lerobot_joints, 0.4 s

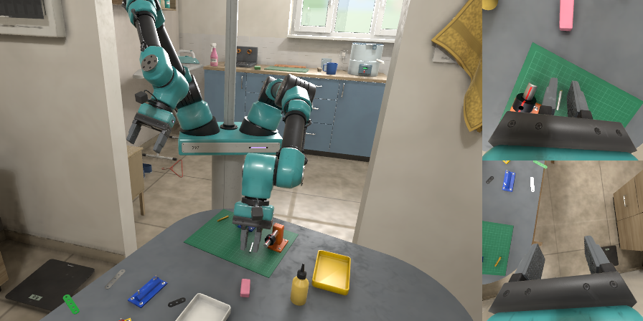R joints -2 30 101 102 -41 70, 646 -294 224, 50 -38 -78, -32 -92 24, 69. L joints -8 77 44 158 -40 0, 865 -18 31, 39 -13 -91, -32 -95 0, 20. Camera 1518 -137 536, -91 12 -39, 12 99 4
{"right_j1.pos": -1.5, "right_j2.pos": 30.4, "right_j3.pos": 100.5, "right_j4.pos": 102.5, "right_j5.pos": -40.7, "right_j6.pos": 69.9, "right_grip.pos": 73, "left_j1.pos": -8.0, "left_j2.pos": 76.9, "left_j3.pos": 44.1, "left_j4.pos": 157.6, "left_j5.pos": -39.7, "left_j6.pos": 0.5, "left_grip.pos": 22}

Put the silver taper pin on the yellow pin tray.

{"right_j1.pos": -1.5, "right_j2.pos": 30.4, "right_j3.pos": 100.5, "right_j4.pos": 102.5, "right_j5.pos": -40.7, "right_j6.pos": 69.9, "right_grip.pos": 73, "left_j1.pos": -7.8, "left_j2.pos": 77.4, "left_j3.pos": 44.3, "left_j4.pos": 157.6, "left_j5.pos": -38.9, "left_j6.pos": -0.1, "left_grip.pos": 18}
